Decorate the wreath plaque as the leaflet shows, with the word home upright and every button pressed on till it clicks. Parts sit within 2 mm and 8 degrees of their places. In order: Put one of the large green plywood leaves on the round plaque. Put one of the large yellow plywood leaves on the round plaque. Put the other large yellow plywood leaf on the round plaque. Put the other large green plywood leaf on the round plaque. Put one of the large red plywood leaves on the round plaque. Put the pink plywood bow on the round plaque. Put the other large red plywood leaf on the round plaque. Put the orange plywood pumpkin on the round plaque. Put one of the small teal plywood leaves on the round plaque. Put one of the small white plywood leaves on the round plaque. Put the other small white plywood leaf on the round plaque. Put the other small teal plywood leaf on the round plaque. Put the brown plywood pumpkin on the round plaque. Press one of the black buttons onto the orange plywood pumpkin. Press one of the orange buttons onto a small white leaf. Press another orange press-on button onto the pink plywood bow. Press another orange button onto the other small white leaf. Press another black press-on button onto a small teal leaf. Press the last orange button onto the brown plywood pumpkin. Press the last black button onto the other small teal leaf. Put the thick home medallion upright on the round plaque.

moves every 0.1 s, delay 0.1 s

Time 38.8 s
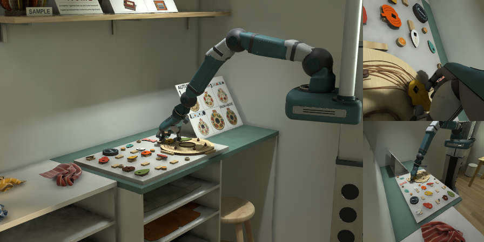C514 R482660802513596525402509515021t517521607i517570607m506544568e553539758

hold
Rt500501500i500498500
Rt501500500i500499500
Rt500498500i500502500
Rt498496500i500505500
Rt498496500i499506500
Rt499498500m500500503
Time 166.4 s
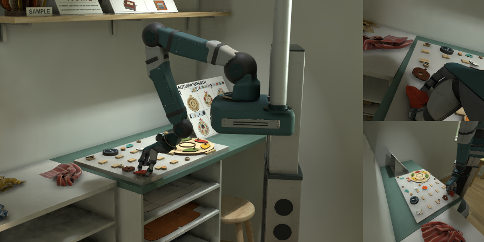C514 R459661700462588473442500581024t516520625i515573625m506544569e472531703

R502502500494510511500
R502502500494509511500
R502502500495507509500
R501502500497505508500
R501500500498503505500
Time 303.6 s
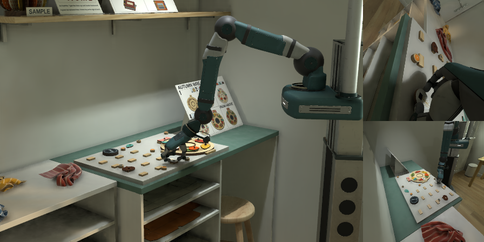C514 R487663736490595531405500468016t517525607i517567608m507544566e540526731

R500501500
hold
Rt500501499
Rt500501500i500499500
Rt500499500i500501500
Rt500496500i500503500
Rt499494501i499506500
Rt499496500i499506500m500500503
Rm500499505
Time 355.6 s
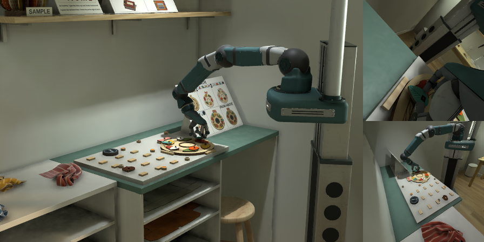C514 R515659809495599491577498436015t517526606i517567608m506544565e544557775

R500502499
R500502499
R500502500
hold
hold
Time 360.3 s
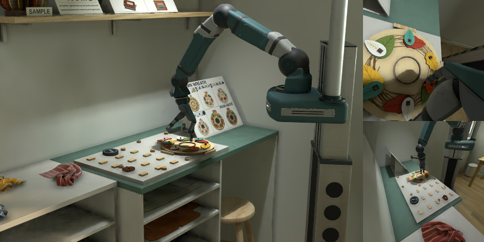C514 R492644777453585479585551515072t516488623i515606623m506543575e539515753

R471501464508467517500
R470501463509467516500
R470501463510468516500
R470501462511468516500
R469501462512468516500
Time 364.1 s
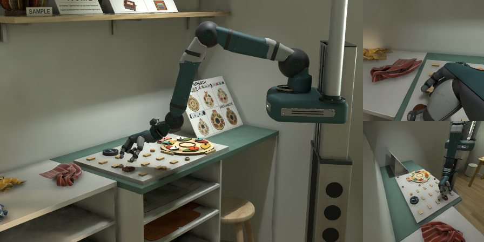C514 R442650710453574452428500569030t515515625i515578626m506543574e521531716

hold
R500509500
R500519500
R500524501
R500523501
R500516501
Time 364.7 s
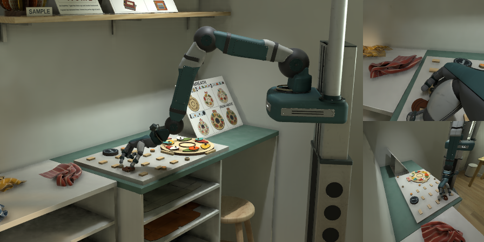C514 R442656710454574452428500569032t515514625i515579626m506544574e519536716

R501509500
R500503500
hold
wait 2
Rt500507500i500495500
hold
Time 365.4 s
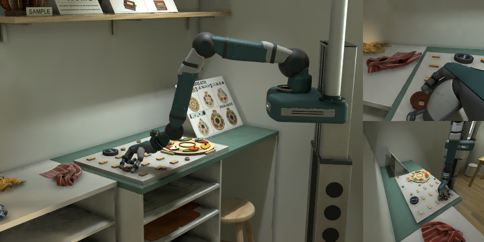C514 R442661710453574452428500569032t515514625i515579626m506544574e518541716

Rt500507500i500495500
Rt500505500i500494500
Rt500505500i500494500
Rt500500499i500497500
Rt500504499i500496499m500500499
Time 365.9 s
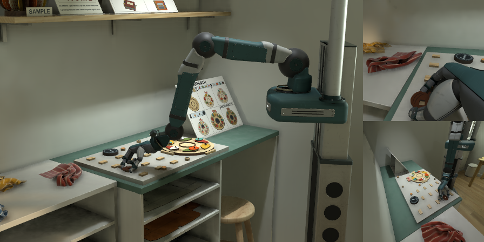C514 R442661710453574452428500569021t515522625i515572626m506544574e518541716

Rm500500497
Rt500506499i500496499m500500497
Rm500500497
Rm500500497
hold
hold
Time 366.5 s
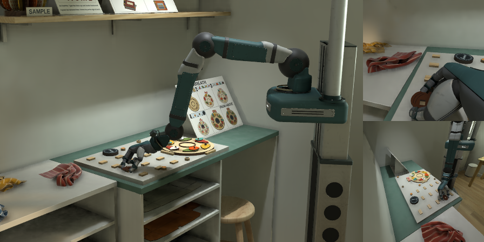C514 R442661710453574452428500569020t515523624i515572625m506544569e518541716

R500500500502498497500
R499500500505496495500
R499499500507494493500
R499499500508493492500
R499498500510491492500
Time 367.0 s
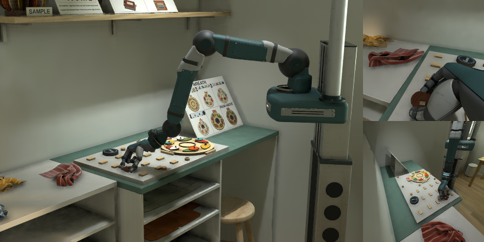C514 R442661710462581455424500564020t515523624i515572625m506544569e519539716

R499498500511489492500
R498499499512487492500
R498499499513486492500
R499498498514484492500
R499499498515482492500
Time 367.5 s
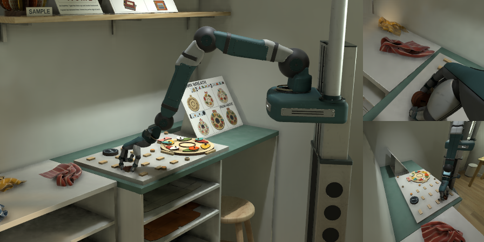C514 R443661710483593468411499546020t515523624i515572625m506544569e519535715

R499499498516479493500
R499499498517478495500
R499499497517477497500
R500499497517476498500
R501500497517476499500
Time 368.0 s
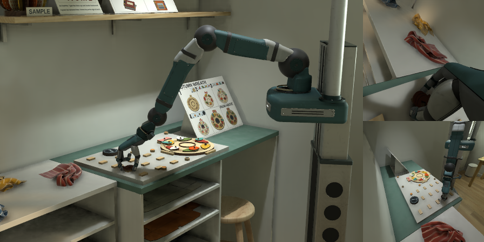C514 R443661710499600495400499508020t515523624i515572625m506544569e520534714

R501500497517477500500
R501500497516478502500
R501500497515479503500
R501501497514481504500
R501501498513483505500t498504499i501495499m500500499
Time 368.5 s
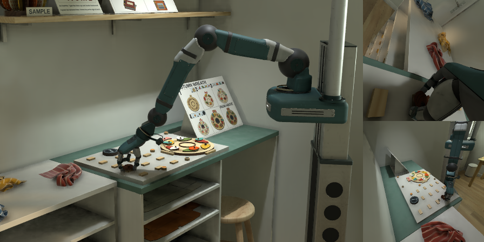C514 R443661709492597522405500468020t517523624i515571625m506544569e520534711

R501501499512485505500
R501501500511487505500
R501502500509489505500
R500502500508491505500
R499500500
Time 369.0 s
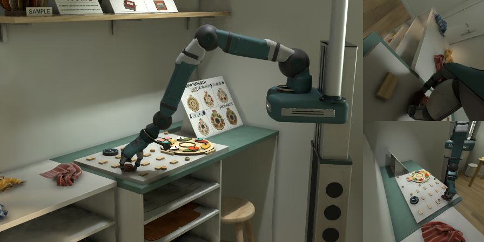C514 R444660709476590537415500447019t521523624i515571625m506544568e520534710

R498498501
R498493501
R498489500
R500489499
R500488498
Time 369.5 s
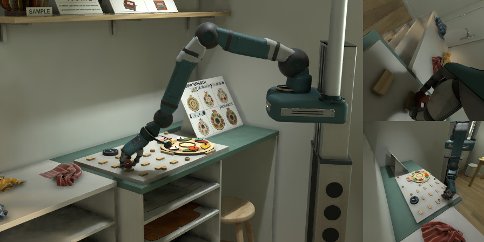C514 R443657710474588539417500444020t515523624i515571625m506544568e521531710

R501493498500499500500
R500497499
R500500500500500500500
hold
hold
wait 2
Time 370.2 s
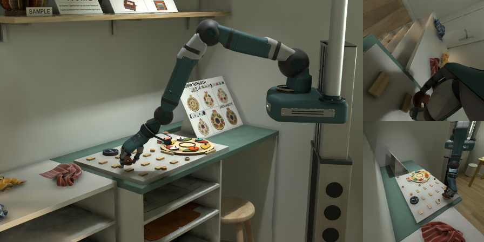C514 R443655709474588539417500444020t515523624i515571625m506544568e521529709

R500500502
hold
hold
hold
R505499505499502500500
R513499512499504499500
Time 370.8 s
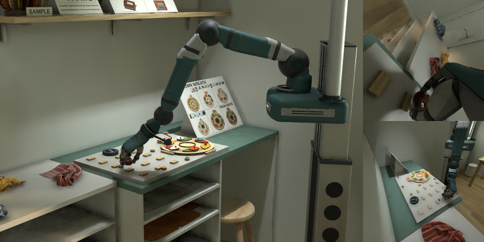C514 R444655710474588539417500444020t515523624i515571625m506544568e521529710

R524498524498506498500
R534499533497509497500
R540498538496512497500
R542498541496513497500
R542498542497513497500
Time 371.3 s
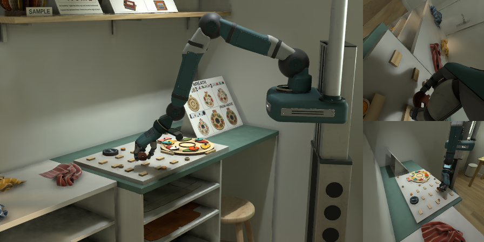C514 R459654724483591538409501458020t514523624i515571625m506544568e524523717

R542498543497514497500
R542499543496515497500
R541498543496515498500
R541498543497515498500t501504500
R541498543496516498500
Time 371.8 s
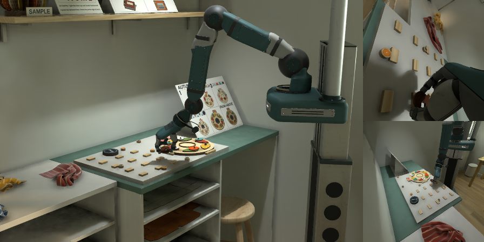C514 R481653746496594534402502482020t514523624i515571625m506544568e529516730

R542499543496517498500
R541498544496517498500
R541498544496518498500
R542498544496518498500
R542499544496519499500
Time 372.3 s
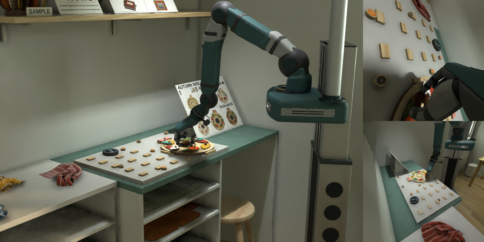C514 R502652767509596526401505513020t515522624i515571625m506544568e537512745

R541499543496519499500
R538501539497517499500
R532504534498514499500
R520507521499509499500
R509507510
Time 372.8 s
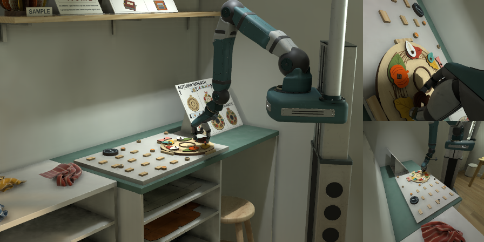C514 R520653786516597516409508541020t515522624i515571625m506544568e547511760

R503504503
hold
hold
hold
R499503499499500499500
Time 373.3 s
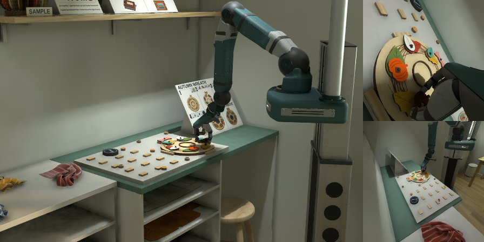C514 R521655787517597516410509542020t515522624i515571625m506544568e548513762

R499506498
R500506499499499499500
R500504500
R500502501500500500500
R500502501t502505500
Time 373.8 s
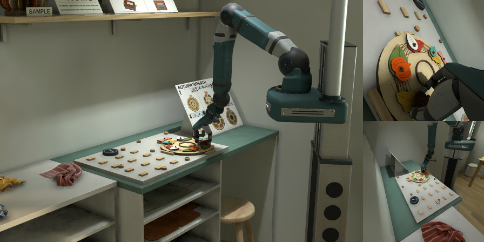C514 R521657786518597515410510541020t515522624i515571625m506544568e547514762

R500502501
hold
R500501501
hold
hold
R501501500
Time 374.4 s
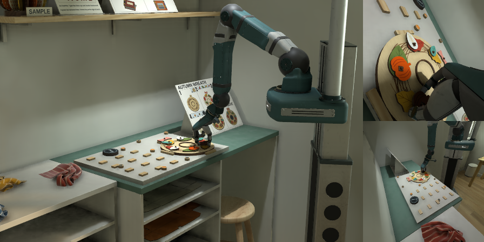C514 R521657787518597515410510542020t516522625i515570625m506544568e547515763

hold
Rt499505499i500497500
hold
R500500501
R500498502
R500498500501498499500
R501500498502497499500
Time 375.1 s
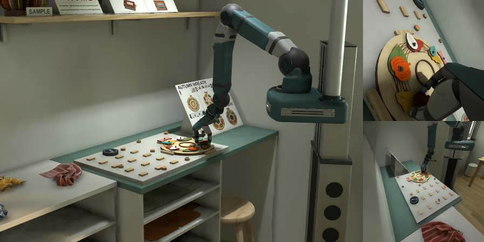C514 R521657787518597515410510542020t515522625i515571625m506544568e547515763

R501501498501497499500
R500501500
R499501502500500500500
R500502502
hold
